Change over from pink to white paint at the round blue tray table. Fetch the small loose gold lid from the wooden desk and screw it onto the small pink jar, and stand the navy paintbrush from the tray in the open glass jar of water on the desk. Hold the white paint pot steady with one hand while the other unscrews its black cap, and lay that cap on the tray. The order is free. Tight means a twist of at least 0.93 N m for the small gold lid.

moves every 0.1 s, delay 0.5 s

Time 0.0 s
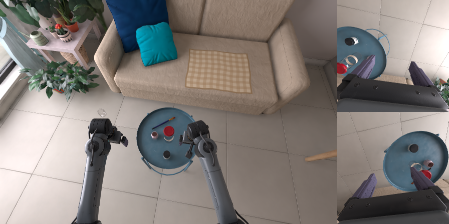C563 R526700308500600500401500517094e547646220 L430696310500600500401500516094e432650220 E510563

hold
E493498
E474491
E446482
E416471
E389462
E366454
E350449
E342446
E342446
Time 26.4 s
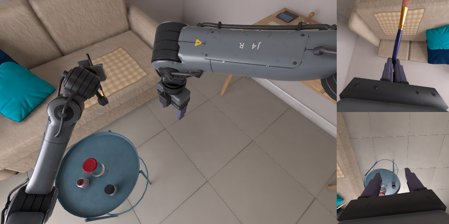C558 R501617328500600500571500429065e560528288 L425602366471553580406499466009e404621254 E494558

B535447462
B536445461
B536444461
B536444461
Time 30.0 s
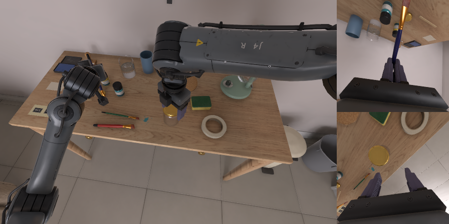C558 R501617328500600500571500429065e559528286 L425602366471553580406500466009e403621251 E494558

hold
hold
hold
hold
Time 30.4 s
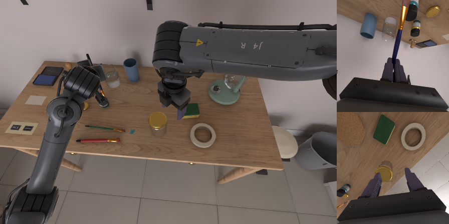C558 R501617328500600500571500429065e561528288 L425602366471553580406500466009e405621254 E494558

L498498512502500501500
L495497524504500502500
L492494537507500502500
L491493545508501502500
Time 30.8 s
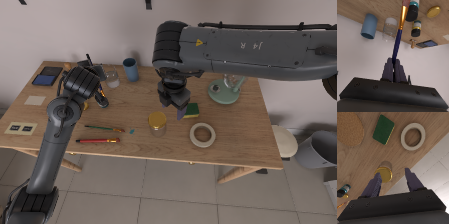C558 R501617328500600500571500429065e562528289 L425602366471553580406500466009e405621255 E494558

L491493548509501503500
L491493548509501503500
L490492548509501503500
L491493547509501503500
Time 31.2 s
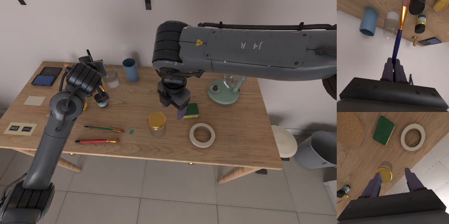C558 R501617328500600500571500429065e561528289 L424601373470549582406499466009e403618257 E494558

L492500541508500502500
L494509532505500501500
L497520518
L500528505498501500500
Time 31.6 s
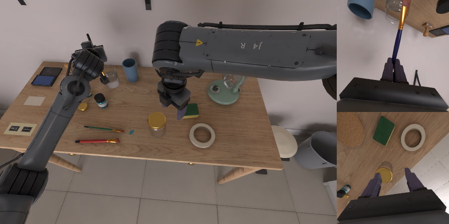C558 R501617328500600500571500429065e561528288 L420598395469537587406500466009e403606265 E494558

L500532500497500499500
L500531500497500499500e504504499
L501527500497500499500
L500522500497500499500
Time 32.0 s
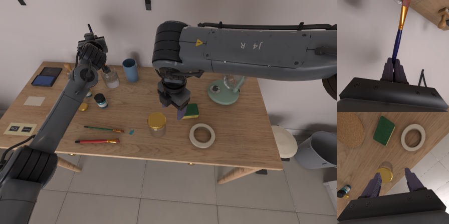C558 R501617328500600500571500429065e561528288 L416600411468528591406501467009e411597274 E494558

L500521500497500499500
L500520500497500499500
L501519499497500499500
L500518499498500499500
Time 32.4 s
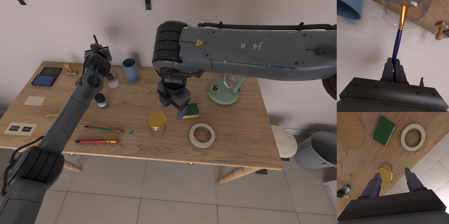C558 R501617328500600500571500429065e561528288 L416613412469532589406500467009e414599274 E494558

L500515500498500499500
L500511500
L500505500
hold
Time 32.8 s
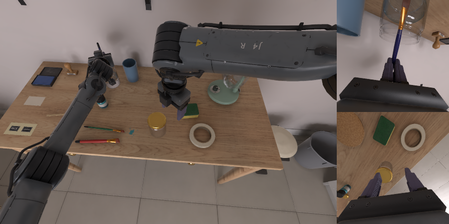C558 R501617328500600500571500429065e561528288 L416622412469536588406500467009e417601274 E494558

L500500500
hold
L500500500500500500540
hold
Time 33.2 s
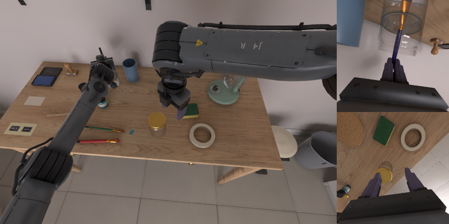C558 R501617328500600500571500429065e561528288 L416628411469539587406500467009e418602274 E494558

hold
hold
hold
hold
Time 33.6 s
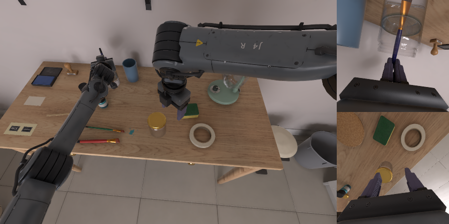C558 R501617328500600500571500429065e561528288 L416628411470539587406500467009e419602274 E494558

hold
hold
hold
hold
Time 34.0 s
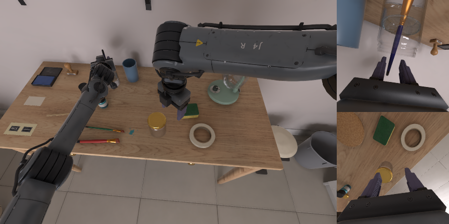C558 R501617328500600500571500429065e561528288 L416628411470539587406500467044e418602274 E494558

L499500500
hold
hold
hold
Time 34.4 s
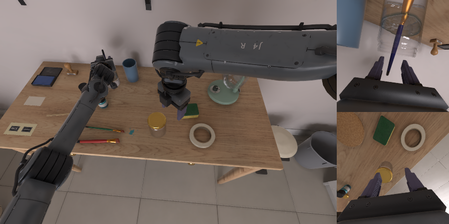C558 R501617328500600500571500429065e561528288 L416628411470539587406500467049e419602274 E494558

L503496494
L505491486
L507486479
L508483475
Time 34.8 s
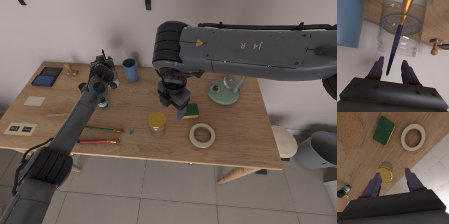C558 R501617328500600500571500429065e561528288 L416628411470539587406500467049e418602274 E494558

L508481475e478508486
L506478476500502500500
L504472479503509499500
L502468479506517499500
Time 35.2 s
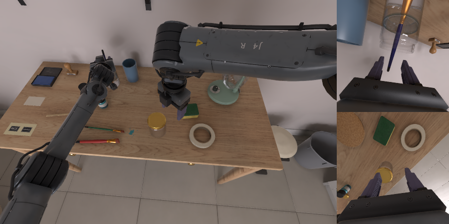C558 R501617328500600500571500429065e561528288 L418626407469539587406500467049e415604272 E494558

L502468473505521499500
L503473466502521499500e472508472
L505481461499520500500
L506488458497518501500
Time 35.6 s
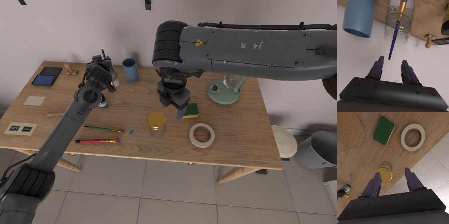C558 R501617328500600500571500429065e561528288 L421616396472538588405501470049e405609265 E494558

L505495456494515502500
L503500456492513503500
L501503463492510502500
L500505472494507502500e486492491
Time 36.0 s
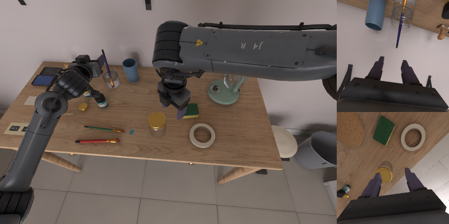C558 R501617328500600500571500429065e562528288 L422604385497533594400503495049e393614253 E494558

L500503485496504501500
hold
hold
hold
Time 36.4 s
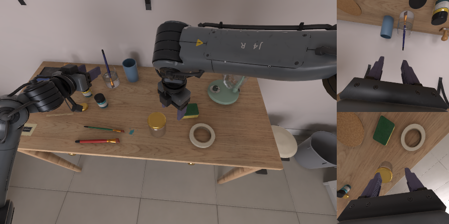C558 R501617328500600500571500429065e561528288 L424601366517540590402500518049e384614244 E494558

B500500501
B502501506
B506501516
B510501527
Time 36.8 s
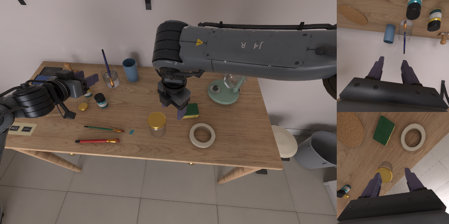C558 R501617328500600500571500429065e561528288 L424602358522546586403500525049e381612242 E494558

B515502538
B519503548
B522503556
B525503563
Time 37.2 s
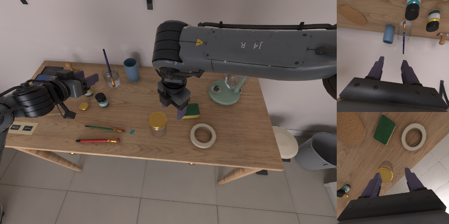C558 R501617328500600500571500429065e562528288 L424602358522546586403500525049e381611243 E494558

B527504569
B528505573
B529505576
B530505577
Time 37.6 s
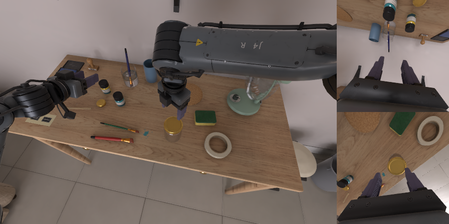C558 R501617328500600500571500429065e564528286 L424602358522546586403500525049e382611243 E494558

B530505576
B528504572
B526504568
B524504562
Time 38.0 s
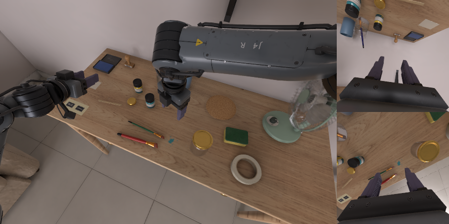C558 R501617328500600500571500429065e564528285 L424602358522546586403500525049e382612244 E494558

B521503555
B518502546
B514502536
B510501526
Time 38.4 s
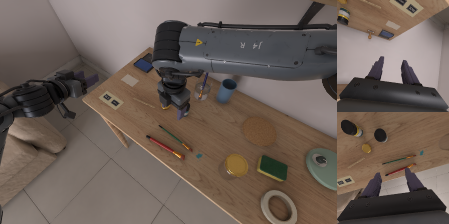C558 R501617328500600500571500429065e561528288 L424602358522546586403500525049e381612242 E494558

B506500515
hold
hold
hold
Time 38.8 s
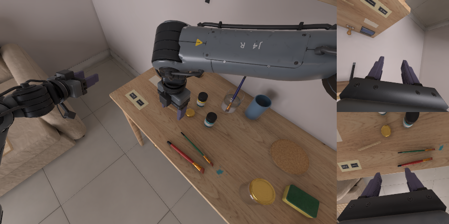C558 R501617328500600500571500429065e563528287 L424602358522546586403500525049e382612243 E494558

hold
hold
hold
hold
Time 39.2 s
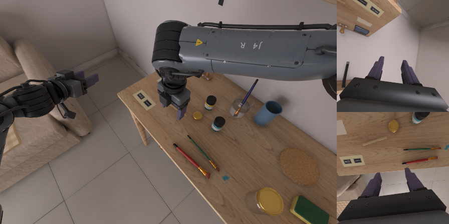C558 R501617328500600500571500429065e561528288 L424602358522546586403500525049e381612242 E494558

R507505508500500501500
R514510517
R522515524501499501500
R528519528501499502500
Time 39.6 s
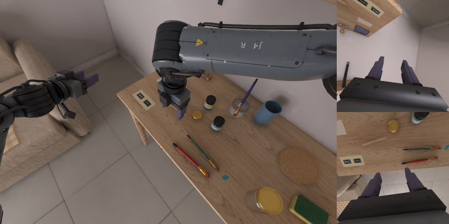C558 R501617328500600500571500429065e562528288 L424602358522546586403500525049e381611242 E494558

R532522527
R534523524
R535524520500500499500
R536524517500500498500
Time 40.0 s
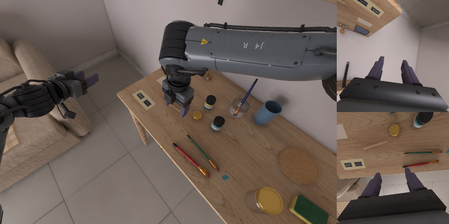C558 R505620333499600500571501430065e563529289 L424602358522546586403500525049e381611242 E494558

R531520512e511515504
R523514508500500499500e509513503
R512508504
hold
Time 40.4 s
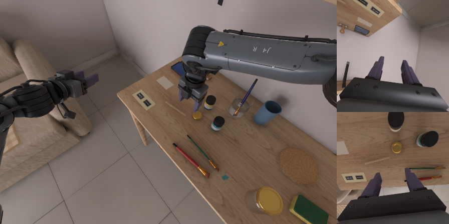C558 R519630345497600501571502430065e569536291 L424602358522546586403500525049e381611242 E494558

R500500500
hold
R500501500
R500510499500501499500
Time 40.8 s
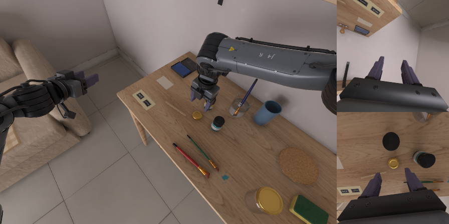C558 R531637349499600500571500430065e574542293 L424602358522546586403500525049e381611242 E494558

R499521498
R499530498
R499536499
R499536499e499526505
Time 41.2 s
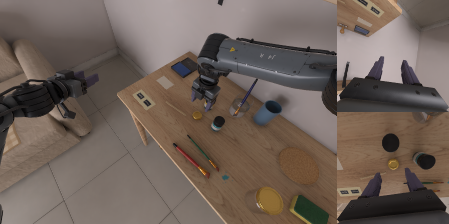C558 R532638350500600500571500430065e574542293 L424602358522546586403500525049e381611242 E494558

R499532500e499525504
R500523500e500516502
R500513500e500509501
R501506500
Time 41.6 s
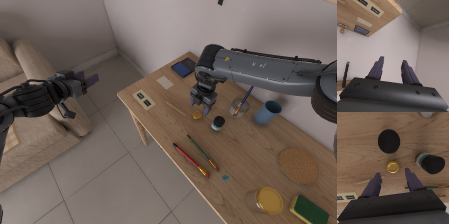C558 R532648349501600500571500429065e574547294 L424602358522546586403500525049e381611242 E494558

R500504500
hold
hold
R500499500
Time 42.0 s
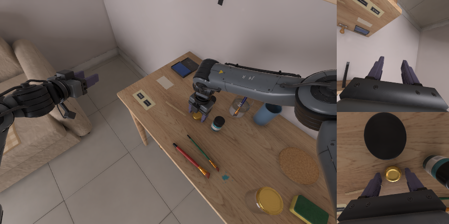C558 R532660349500600500571500429065e573557296 L424602358522546586403500525049e381611242 E494558

R500497500500500500460
R500497500500500500460
R500498500500500500460
hold
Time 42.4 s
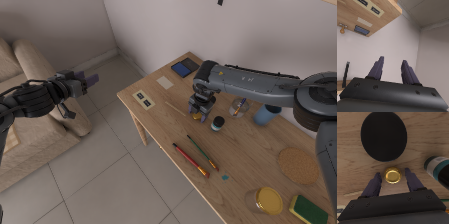C558 R532661349500600500571500429065e573558296 L424602358522546586403500525049e381612242 E494558

R500500500500500500460
R500500500500500500460
R500498500500500500490
R500490500500500500490
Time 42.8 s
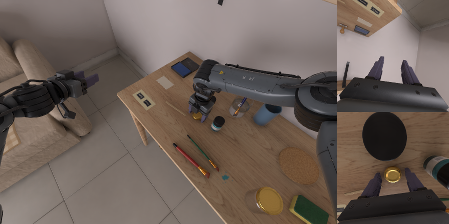C558 R532661349500600500571500429065e573558296 L424602358522546586403500525049e381611242 E494558

R500481500500500500490
R501471500
R501464501
R500460501
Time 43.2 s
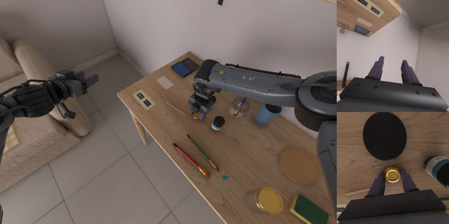C558 R532660349500600500571500429044e573558296 L424602358522546586403500525049e381611242 E494558

R499462499
R499469499
R500477500
R500487500
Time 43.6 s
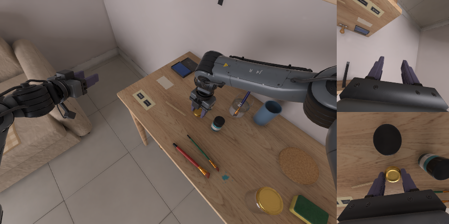C558 R532650349500600501571500429044e575553295 L424602358522546586403500525049e381611242 E494558

hold
hold
hold
B500501500
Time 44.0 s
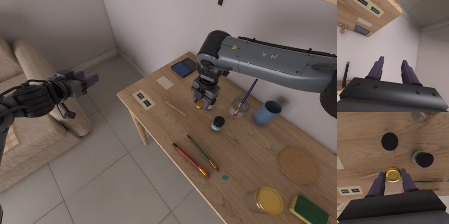C558 R532635349500600500571500429044e576544293 L424602358522546586403500525049e381611242 E494558

B497505502
B491514505
B485524508
R496502497 B480534511
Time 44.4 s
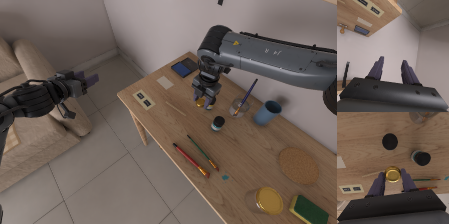C558 R532633349500600500571500429044e576543293 L424602358522546586403500525049e381611242 E494558

B475541514
B471547516
B468551517
B467553518
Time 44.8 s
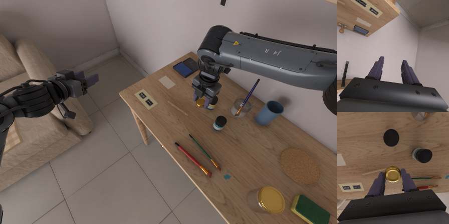C558 R532633349500600500571500429044e577543293 L425602358522546586403500525049e382612243 E494558

B467554519
B468553518
B470550517
B473545516
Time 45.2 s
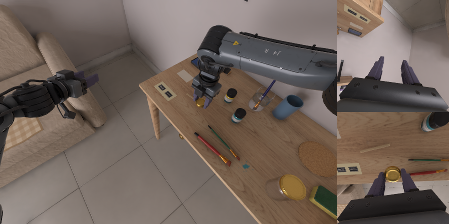C558 R532633349500600500571500430044e579543294 L424602358522546586403500525049e384612245 E494558

B477538513
B481530510
B487521507
B493511504
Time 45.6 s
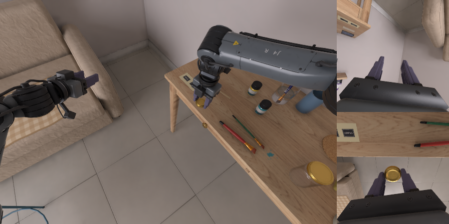C558 R531633349500600500571500430044e579543294 L424602358522546586403500525049e384611245 E494558

B497505502
B497509503
B493519506
B488530510
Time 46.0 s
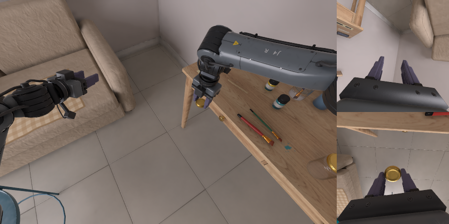C558 R531633349500600500571500429044e578543294 L424602358522546586403500525049e382611243 E494558

B484540513
B480548516
B478554517
B476558519
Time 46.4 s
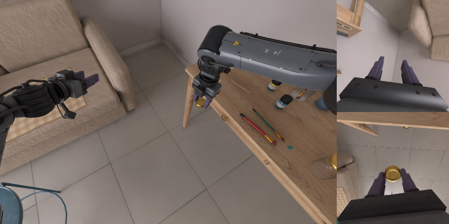C558 R532633349500600500571500429044e576543293 L425602358522546586403500525049e381612242 E494558

B476559519
B476558519
B477556519
B478553517
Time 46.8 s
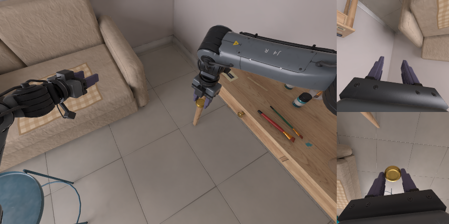C558 R532633349500600500571500430044e579543294 L424602358522546586403500525049e384612244 E494558

B481547515
B484539513
B488530510
B492520507
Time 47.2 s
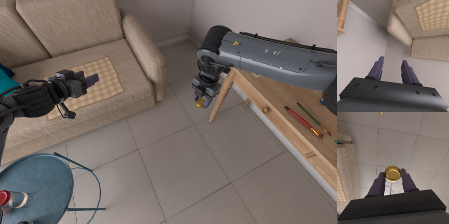C558 R531633349500600500571500430044e580543294 L424602358522546586403500525049e384611244 E494558

B496509503
B499505502
B498511503
B495523506
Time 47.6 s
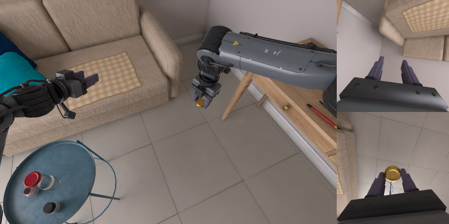C558 R531633349500600500571500429044e576543293 L424602358522546586403500525049e381611242 E494558

B492535510
B490545513
B488553515
B486558516
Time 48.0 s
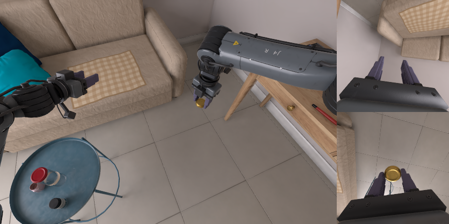C558 R532633349500600500571500429044e576543293 L424602358522546586403500525049e381612242 E494558

B486560517
B486562518
B486561518
B486559516
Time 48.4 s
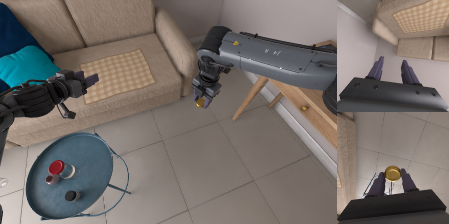C558 R532633349500600500571500430044e576543293 L424602358522546586403500525049e381611242 E494558

B487554515
B489547514
B491539511
B494529508
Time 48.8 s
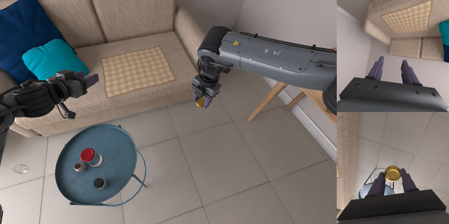C558 R532633349500600500571500430044e580543293 L424602358522546586403500525049e384611244 E494558

B496518505
B498508503
B499506502
B500514504
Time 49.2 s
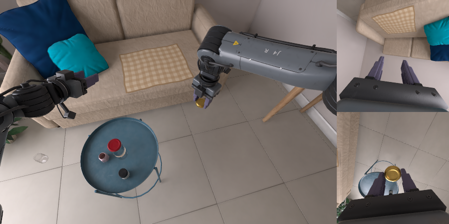C558 R531633349500600500571500429044e579543293 L424602358522546586403500525049e383611243 E494558

B499527508
B497539512
B496548515
B496555517
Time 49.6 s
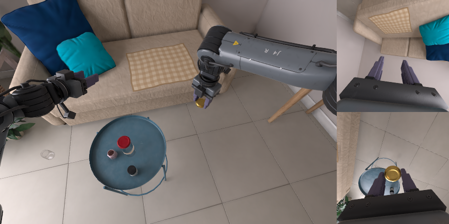C558 R531633349500600500571500429044e576543293 L424602358522546586403500525049e381611242 E494558

B496560518
B496562519
B495563520
B495562520
